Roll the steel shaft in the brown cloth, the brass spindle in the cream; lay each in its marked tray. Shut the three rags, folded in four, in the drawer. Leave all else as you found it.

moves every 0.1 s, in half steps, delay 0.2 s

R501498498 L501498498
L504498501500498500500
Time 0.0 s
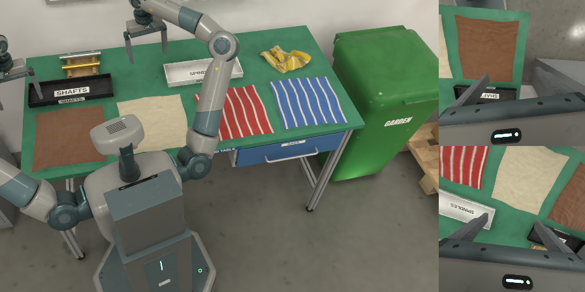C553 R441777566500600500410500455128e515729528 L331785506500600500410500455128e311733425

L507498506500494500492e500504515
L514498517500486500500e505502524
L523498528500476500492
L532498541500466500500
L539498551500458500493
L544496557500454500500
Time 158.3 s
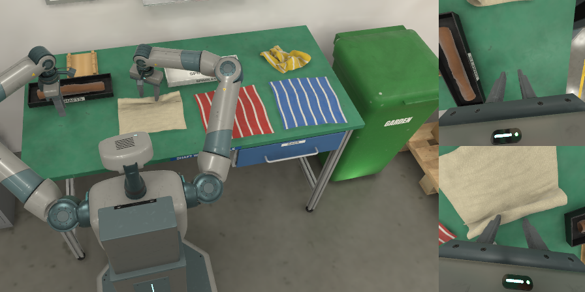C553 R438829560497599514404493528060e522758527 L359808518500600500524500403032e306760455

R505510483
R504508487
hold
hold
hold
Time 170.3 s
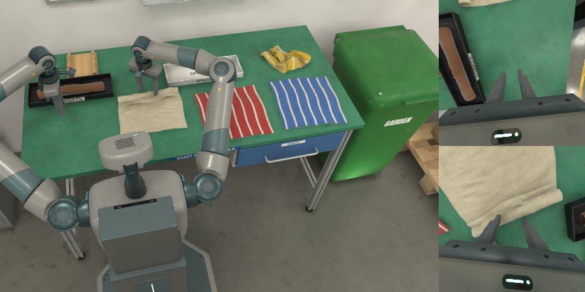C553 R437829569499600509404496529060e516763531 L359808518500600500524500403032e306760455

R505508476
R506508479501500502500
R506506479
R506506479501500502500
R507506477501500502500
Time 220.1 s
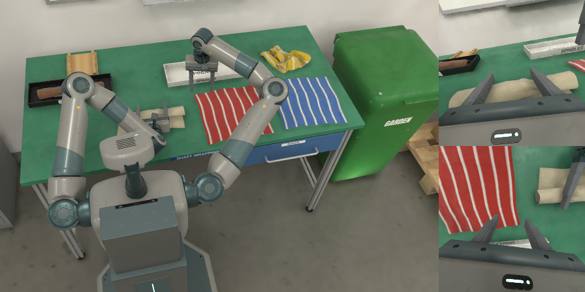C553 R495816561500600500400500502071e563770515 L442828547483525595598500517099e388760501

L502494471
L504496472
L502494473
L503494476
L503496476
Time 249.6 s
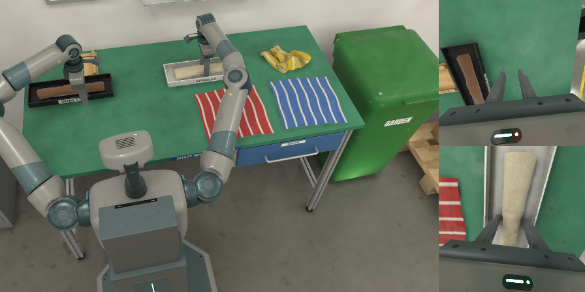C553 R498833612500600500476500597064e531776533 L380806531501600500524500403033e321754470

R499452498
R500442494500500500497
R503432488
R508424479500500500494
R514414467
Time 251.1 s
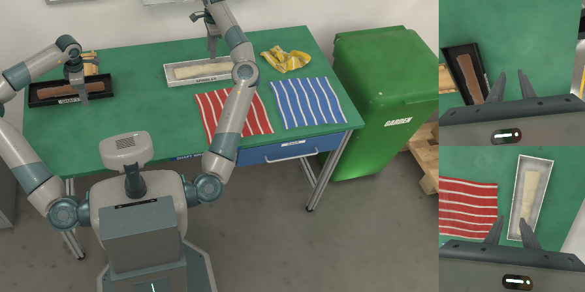C553 R505794596500600500476499597042e537758523 L380806531501600500524500403033e321755470

hold
hold
hold
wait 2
R490500493 L500498500
R477502487e494494498 L501496504
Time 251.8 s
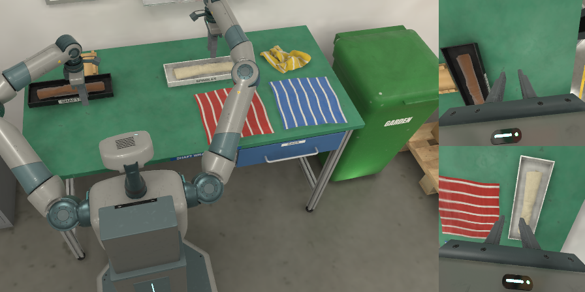C553 R505793595500600500476500597039e537757522 L380806531501600500524500403033e321755470

R455504476 L502494513
R434504468 L503494520
R412506458 L505492526
R398508451500500500497 L505492533
R387512446 L506490535
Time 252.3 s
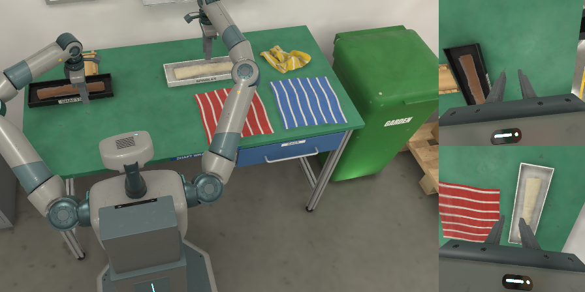C553 R498794592500600500476500597039e537756522 L380805533501600500524500403033e322754471

R381512444 L506490537
R379512444e457488506 L506488537
R379512444 L506488537
R380512442 L506488537
R380512442 L506490535
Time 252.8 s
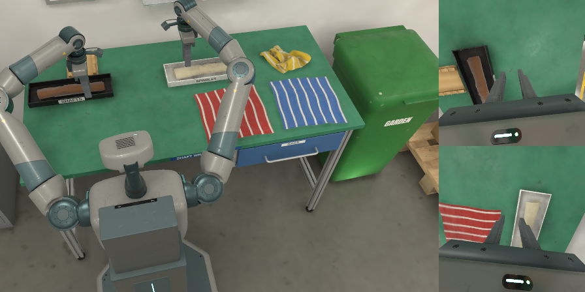C553 R476796582501600500476500597036e532754522 L381803540501600500524500403033e327755476

R381512444 L506490537
R383512445e432488505 L506490537
R390510449 L504490535
R403508453502500501497 L506490529
R425506463 L504492522
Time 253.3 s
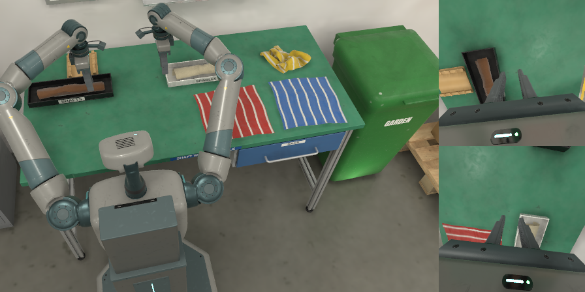C553 R453799572501600500476500597036e521751523 L382802548501600500524500403033e333755480

R448504472 L504494516
R469502485499500502500
hold
hold
hold
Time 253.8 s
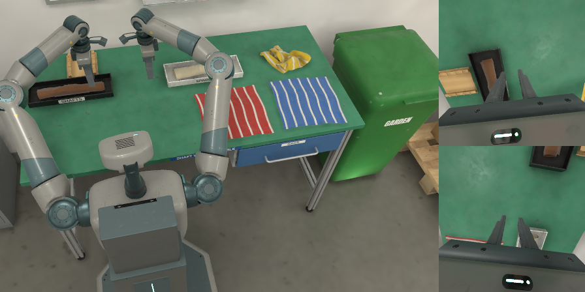C553 R441800566500600500476500597033e513749523 L383801552501600500524500403033e337755483

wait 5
R502498499
hold
hold
B500498500
B499492500
B497483500
B495473500
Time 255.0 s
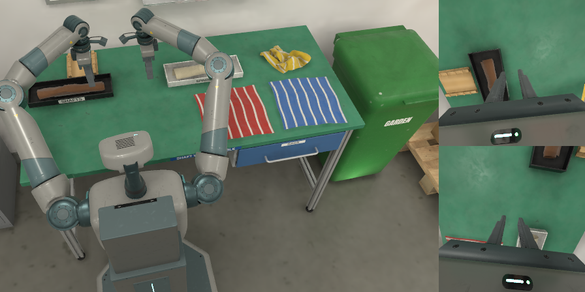C553 R440800566500600500476500597033e513750523 L383801552501600500524500403033e337755483

B494464500
B492456500
B491449500
B490443500
B490438500
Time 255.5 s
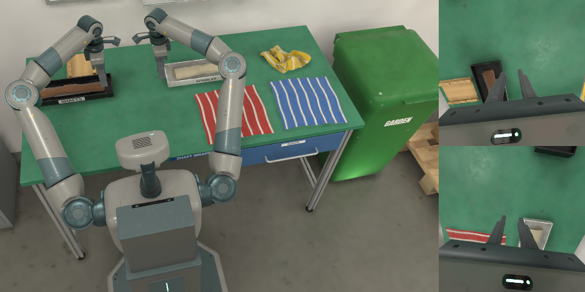C553 R455800567500600500476500597033e527750524 L398801553501600500524500403033e352755484

B489433500
B488430500
B487428500
B487427500
B488427500
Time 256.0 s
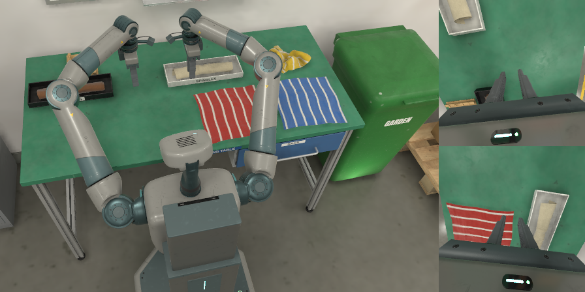C553 R488800569500600500476500597033e560750526 L431801555501600500524500403033e385755487

B488429500
B488433500
B489437500
B490443500
B491449500
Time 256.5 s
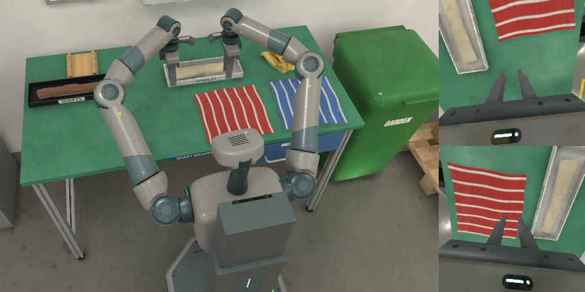C553 R526801572500600500476500597033e597750529 L468801558500600500524500403033e422755489

B493456500
B494463500
B495472500
B497481500
B499491500
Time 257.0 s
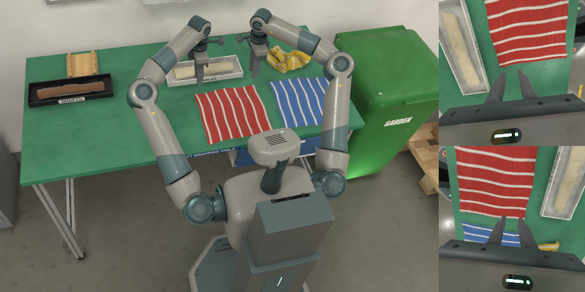C553 R553800574500600500476500597033e626750531 L496801560500600500524500403033e450755491

hold
hold
hold
hold
hold
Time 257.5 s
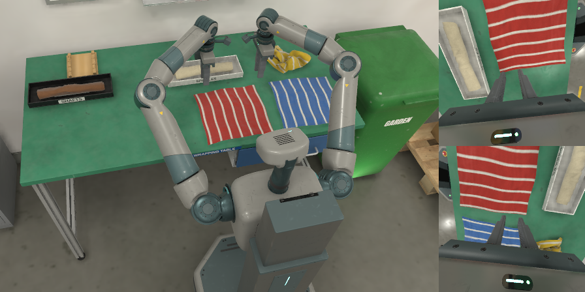C553 R556800574500600500476500597033e628750531 L498801560501600500524500403033e452755491

hold
hold
R498508501 L499508502
R496520505 L498520506
R492544514 L494544513
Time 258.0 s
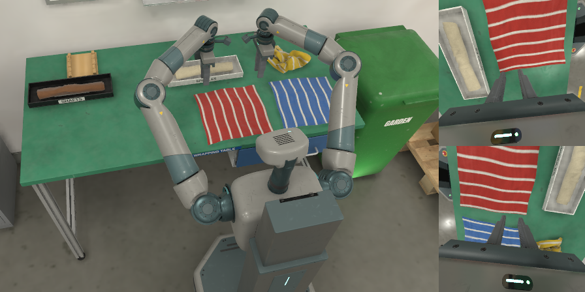C553 R556800574500600500476500597033e628750531 L499801560501600500524500403033e453755491

R487564523 L491564522
R482588532 L489588530
R481602536 L487602536
R481606536 L487606536
R482600532e479550529 L489600532
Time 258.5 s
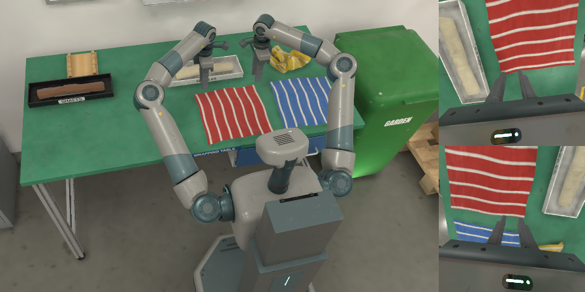C553 R554811578500600500476500597033e627754534 L497811564501600500524500403033e451760494

R487586523 L491584522
R489570516 L494570515
R495550509 L496552507
R499538504 L499538504
R500524500 L500524500
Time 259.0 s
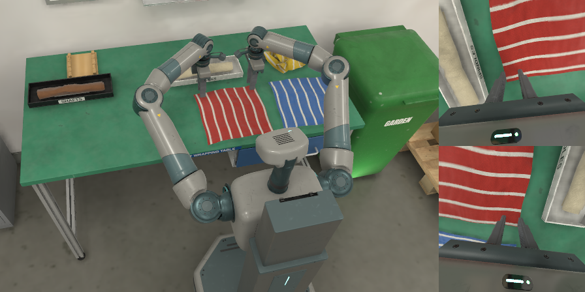C553 R551829584500600500476500597033e624763539 L495829569501600500524500403033e449769498

R501514498 L501516498
hold
R501502498
hold
hold
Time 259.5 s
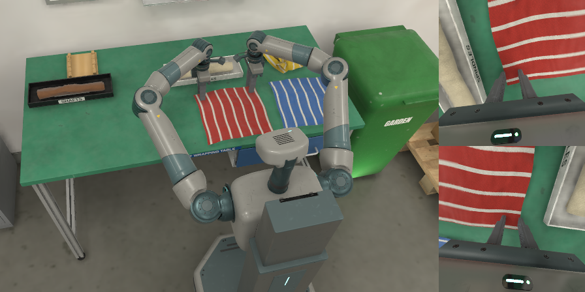C553 R551834584500600500476500597033e624766541 L495834570501600500524500403033e448773499

hold
L501498498
R501502498 L501500498
R501504498 L501504498
R501506498 L501506498
R501508498 L501506498
R501508498 L501506498
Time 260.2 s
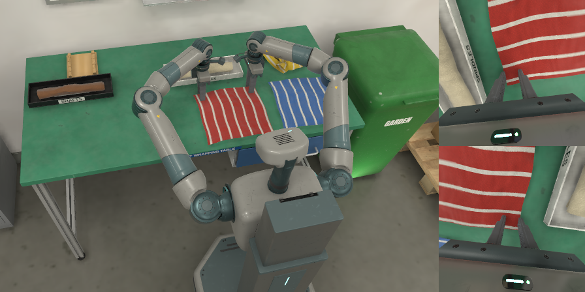C553 R551834584500600500476500597033e624766541 L495834570501600500524500403033e448773499

R501508498 L501506498
R501510498 L501508498
R501508498
L501506498
R501506498500500500497 L501506498499500502497
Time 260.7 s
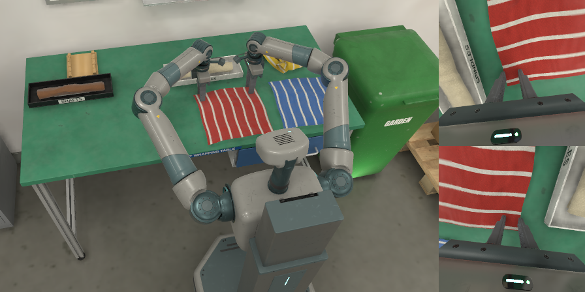C553 R551835584500600500476500597033e624766541 L495835570500600501524500403033e448773499

R501506496 L501506496
R502506494500500500493 L502506494500500500495
R502506494 L502504494
R502506492500500500497 L502504492500500500497
R502506492
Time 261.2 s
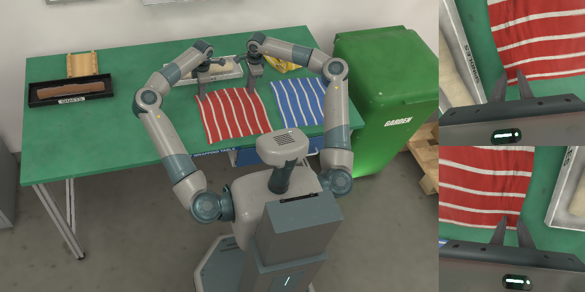C553 R551835584500600500476499597026e625767541 L495835570500600500524500403026e448773499

R502504492500500500496 L502506492500500500496
R502504492 L502504492
R502504492498500499496 L502504492498500499496
R503506490 L503504490
R503506490498500499495 L503504490498500499496
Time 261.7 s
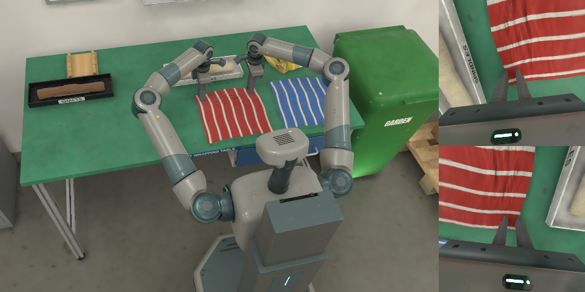C553 R551835583500600501476499597017e625766541 L496835569500600501524501403016e447773498

hold
R503504490500500500494 L501506490500500500493
R503506490500500500494 L501504490500500500493
R503506488500500500495 L501504488500500500495
R503506488 L503506488
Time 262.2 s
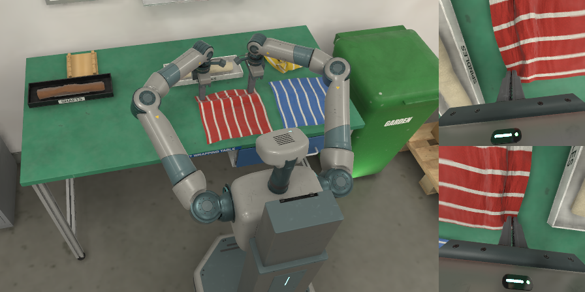C553 R551835582500600500476500597004e626766541 L496835568500600500525500403003e447773498

R503506490 L503504490
hold
hold
hold
hold
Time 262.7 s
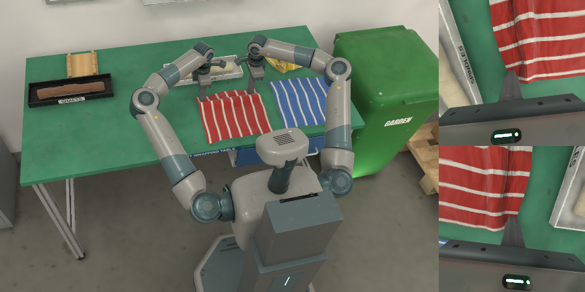C553 R551835581500600501476499597000e627766540 L496835566500600501525501403000e446773497

R502504499 L501504498
R501504502 L499504502
R500504506 L498504508
R499504512 L496504513
R496504520 L494504519
R495504524 L493504523
R495504524 L495504524
R494504521 L496504522
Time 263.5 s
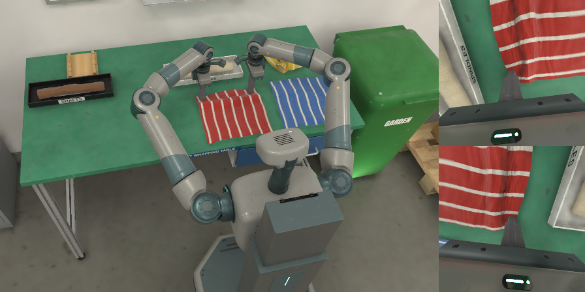C553 R551835582500600500476500597000e626766541 L496835568500600500525500403000e447773498

R495504517 L495504515
L497504512
R500504508
hold
R501504502
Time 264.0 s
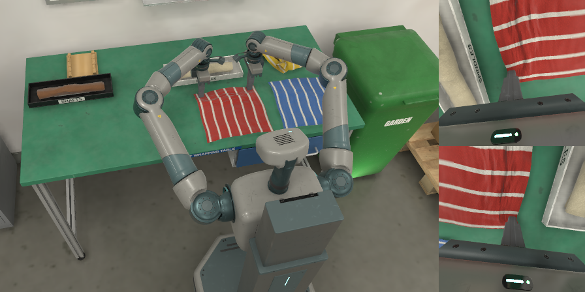C553 R550835586500600500476500597000e623768542 L495835572500600500525500403000e449774500

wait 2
R502500499 L500500500
R502496499 L501496498
R501486496 L501486498
R503476490501500498510 L502476492500502500510
R507466477 L506466479
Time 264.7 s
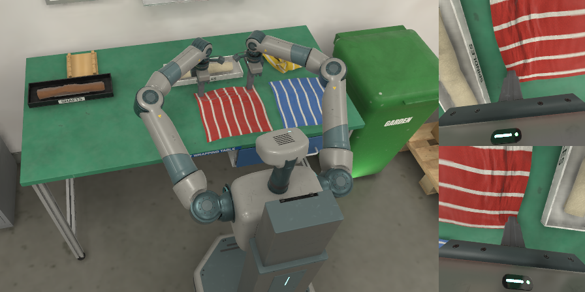C553 R550835587500600500476500597000e623768542 L494835572500600500525500403000e449774500

R510460459500500500531 L511460462500500500523
R517462436 L516460438
R521464414500500500524 L520464416500500500523
R525468399 L525468399
R526472389500500500512e556464473 L528472389500500500512
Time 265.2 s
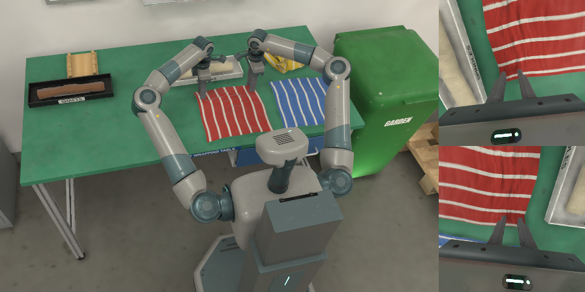C553 R552829580500600500476500597045e626764540 L496829566500600500524500403045e448771498

R527482393e551470475 L525482393e466476459
R524494403e544478479 L524494403498500499503
R521508423e532490489 L519506422
R515516442 L515516442
R511518462 L509518461
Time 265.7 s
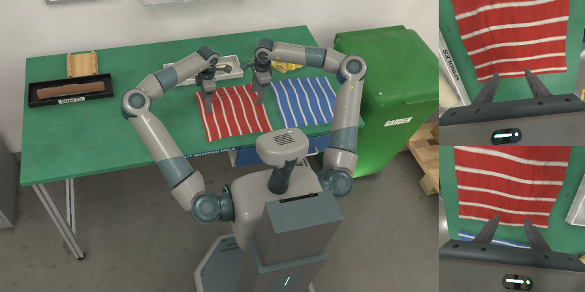C553 R556825561500600501476499597067e637757535 L501825547500600501524501403070e440765489

R507514475498500499503 L505516474
R505508485 L503508484
L503504490500500500500
hold
hold
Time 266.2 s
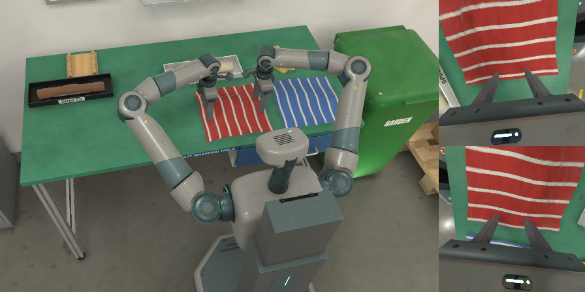C553 R558828554500600500476500597070e641756534 L502828540500600500524500403070e437766486

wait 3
R500502500 L500500500
R499506502 L501504504
R498514508 L500512506
R497520512 L499520510
R496524513 L499524512
R496524513 L498526514
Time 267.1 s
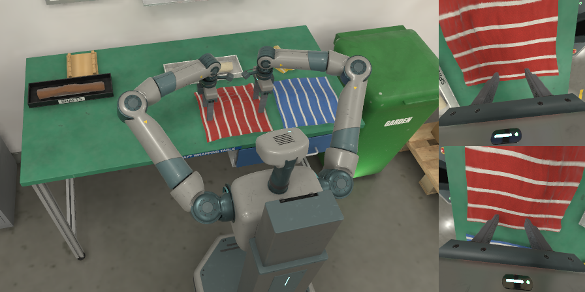C553 R558829555500600500476500597070e640757534 L503829541500600500524500403070e437766487

R497520510 L499522510
R498514508 L500516506
R499508504
hold
hold
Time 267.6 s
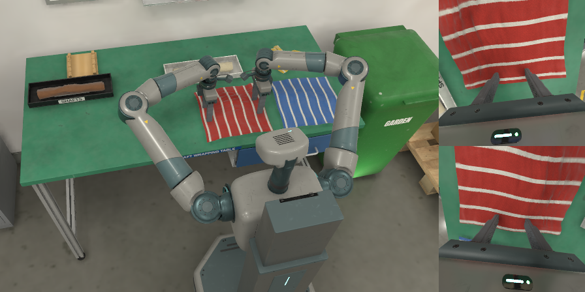C553 R557834557500600500476500597070e639760536 L502834543500600500524500403070e437769489

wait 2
R501502498 L501502498
R501504498 L501504498
R501508498 L501506498
R501508498 L500508500
R501508498 L500508500
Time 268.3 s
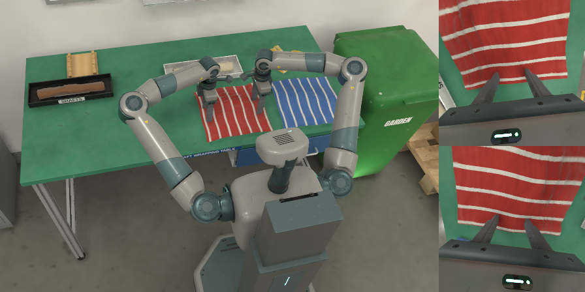C553 R557835558500600500476500597070e639760536 L502835543500600500524500403070e437769489

R501510498500500500497 L501508498
R501510498500500500490
R501508498
R502506501500500500509
R502506501500500500505 L500506500500500500496
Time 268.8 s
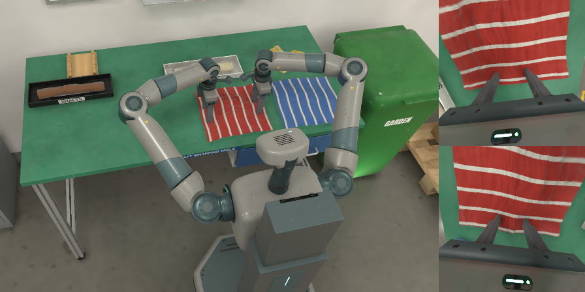C553 R557835557500600500476500597061e639761536 L502835543500600500524500403070e437770489

hold
R501506498
hold
R501506498500500500496 L501504498500500500496
hold
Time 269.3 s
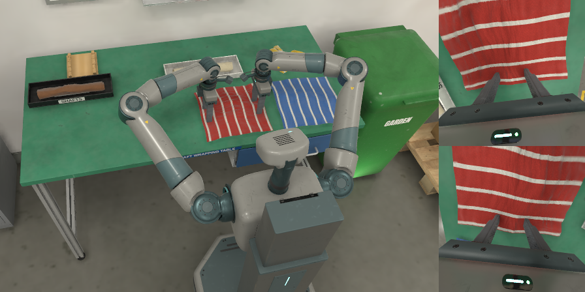C553 R557835558500600500476500597066e639761536 L502835543500600500524500403066e437770489

R501506498500500500496 L501504498500500500496
L501506498
R501504498500500500496 L501506498500500500496
hold
R501506498500500500496 L500504500500500500496
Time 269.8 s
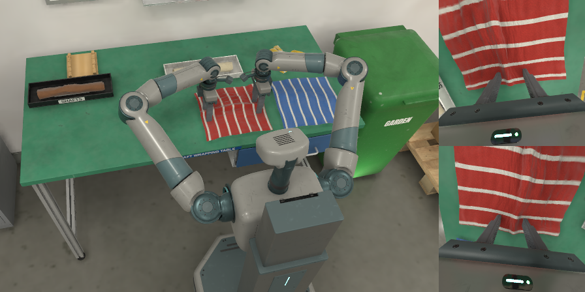C553 R557835557500600500476500597055e639761536 L502835543500600500524500403055e437770489

hold
R501506498500500500496 L500506500500500500496
hold
hold
L501504498
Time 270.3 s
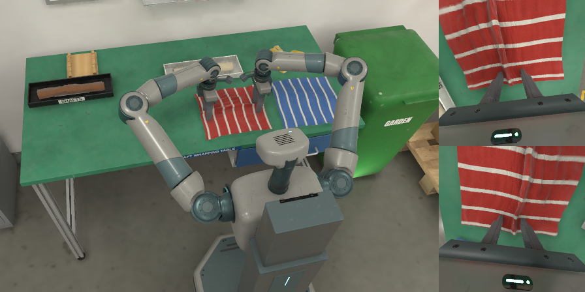C553 R557835557500600500476500597047e639761536 L502835544500600500524500403047e437770489

hold
L501506498
hold
hold
hold
hold
L501504498
hold
L501506498
hold
hold
hold
hold
L501504498
hold
L501506498
hold
hold
hold
hold
hold
hold
hold
L501504498
hold
L501506498
hold
hold
hold
hold
hold
hold
hold
L501504498
hold
L501506498
hold
hold
hold
hold
hold
hold
hold
hold
L501504498
hold
R500506500500500500496 L501506498500500500496
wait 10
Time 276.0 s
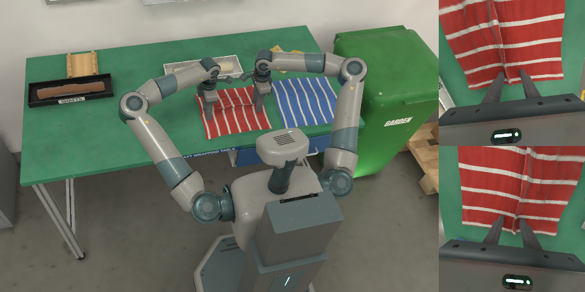C553 R557835557501600500476500597043e639761536 L502835543500600500524500403043e437770489

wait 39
R501506498500500500496 L501504498500500500496
hold
L500506500
hold
hold
hold
hold
hold
hold
hold
hold
hold
hold
hold
hold
hold
L501504498
hold
L501506498
hold
hold
hold
hold
hold
hold
hold
hold
hold
hold
hold
hold
hold
hold
hold
hold
hold
hold
hold
hold
hold
hold
hold
hold
hold
hold
hold
hold
hold
hold
hold
R501504498500500500496 L501504498501500498496
R501506498
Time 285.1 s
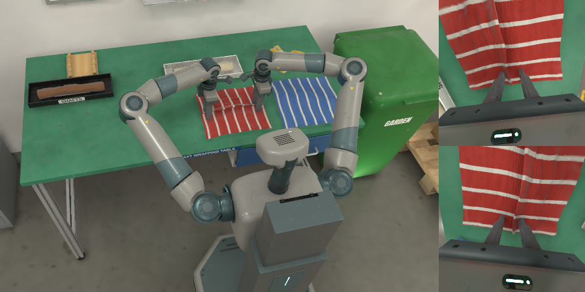C553 R557835557501600500476500597039e639761536 L502835543499600500524500403039e437770489

L500506500
hold
R501506498499500502496 L500506500500500500496
hold
L501506498500500500497
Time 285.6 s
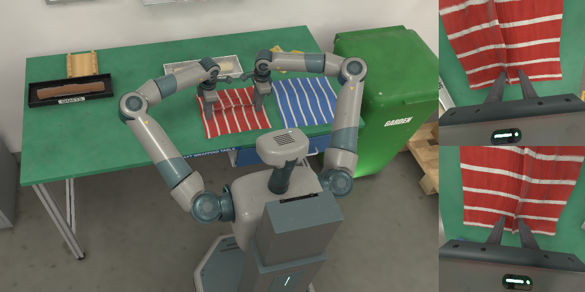C553 R557835557501600500476500597032e639761536 L502835544500600500524500403032e437770489

R500506500500500500500
R500506500500500500497
R500506500500500500509
R501506498500500500497 L501506498500500500497
L501506498500500500496
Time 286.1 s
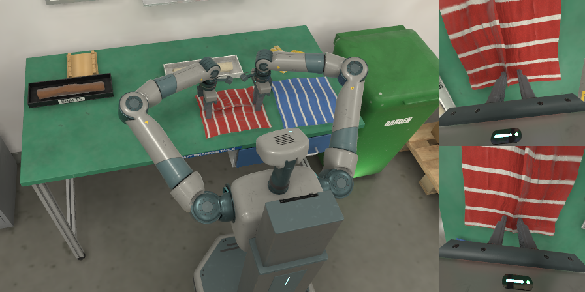C553 R557835557500600500476500597029e639761536 L502835544500600500524500403029e437770489

hold
hold
R502506499500500500497 L500506500500500500497
hold
R502506499500500500496 L500506500500500500496
hold
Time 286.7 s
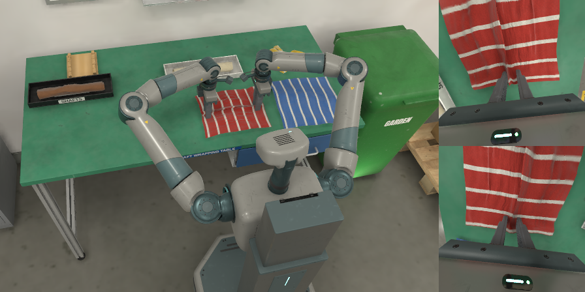C553 R557835557500600500476500597024e639761536 L502835543500600500524500403024e437770489

R501506498500500500496 L501508498500500500496
L501506498
R500506500500500500496 L501506498500500500495
hold
R500508500500500500494 L500506500500500500493
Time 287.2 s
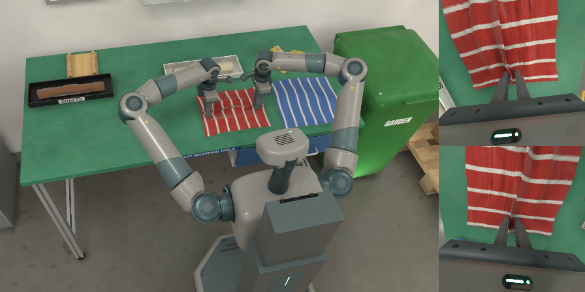C553 R557835557500600500476500597016e639761536 L502835544500600500524501403017e437770489

R501506498500500500494 L500506500498500499493
hold
hold
L501506498500500500500
R502506499500500500490
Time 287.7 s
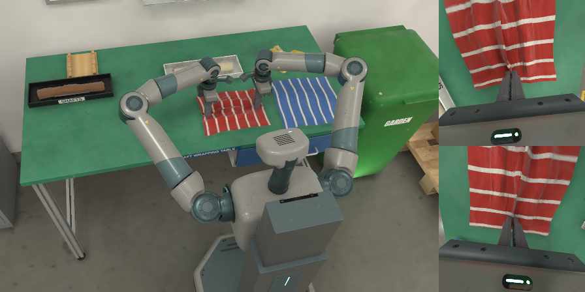C553 R557835557500600500476500597005e639761536 L502835544500600500524500403004e437770489

hold
hold
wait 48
R502502501 L499502498
R502496501 L499496498
R502484501 L499484498
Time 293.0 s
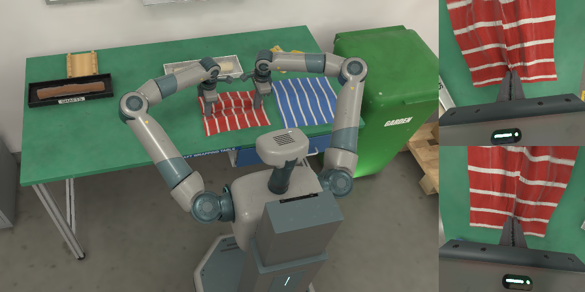C553 R557835557500600501476499597003e639761536 L503835544500600500524500403004e437770489

R502472499 L498470499
R502456499 L498454499
R502444499 L500444500500500500495
R502440501 L499438502
R501438504 L499438504
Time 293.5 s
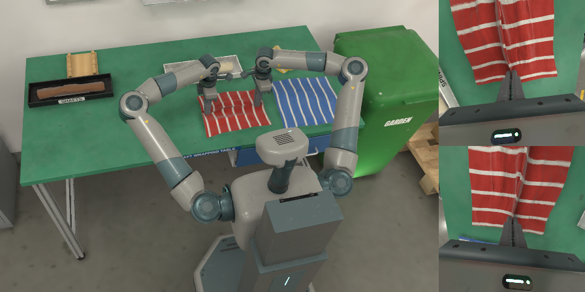C553 R557831558500600500476500597003e639760536 L502831544500600500524500403003e438769489

R500438508 L498438508
R497438512 L497438512
R497440516 L495438517
R496442522e476480491 L494442521
R494444527 L492444527e527478506
